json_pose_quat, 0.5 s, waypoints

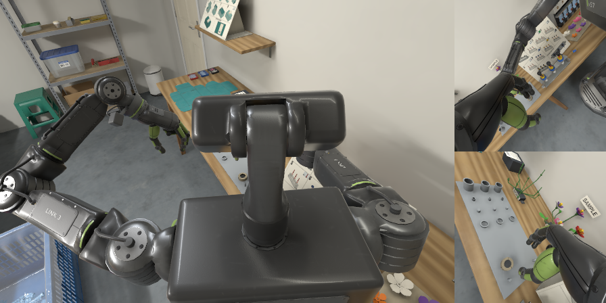R 610 17 163, -1 0 -100, 86 -51 -1, 51, tips 15 14 124, 24 80 126, 6 80 125, -10 40 66, -22 39 60. L 379 220 405, 0 0 -100, -16 99 0, 41, tips 15 -19 124, 23 -75 126, 7 -75 126, -10 -41 66, -21 -39 59. Base. Camera -184 35 849, 76 4 -65, -3 -100 -9
{"right": {"position": [0.610, 0.017, 0.163], "rotation": [0.004, -0.870, -0.493, 0.002], "gripper": 0.051, "thumb": [0.015, 0.014, 0.124], "index": [0.024, 0.080, 0.126], "middle": [0.006, 0.080, 0.125], "ring": [-0.010, 0.040, 0.066], "little": [-0.022, 0.039, 0.060]}, "left": {"position": [0.379, 0.220, 0.405], "rotation": [0.002, 0.082, -0.997, 0.001], "gripper": 0.041, "thumb": [0.015, -0.019, 0.124], "index": [0.023, -0.075, 0.126], "middle": [0.007, -0.075, 0.126], "ring": [-0.010, -0.041, 0.066], "little": [-0.021, -0.039, 0.059]}, "base": [0.000, 0.000, 0.000]}

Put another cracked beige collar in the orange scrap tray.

{"right": {"position": [0.607, 0.014, 0.023], "rotation": [0.001, -0.869, -0.494, -0.001], "little": [-0.021, 0.039, 0.060]}, "left": {"position": [0.379, 0.221, 0.405], "rotation": [0.002, 0.083, -0.997, 0.002], "index": [0.024, -0.075, 0.126]}, "base": [0.000, 0.000, 0.001]}
